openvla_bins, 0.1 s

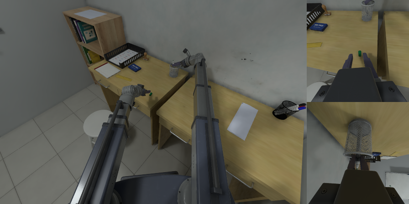R 175 -314 1057, -59 -7 80, -70 54 -47, 14. L -48 -79 878, 32 -11 94, 91 31 -27, 32. Camera 1449, 0 -66 -76

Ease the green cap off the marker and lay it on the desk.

128 128 129 127 128 128 83 128 128 128 128 128 128 102
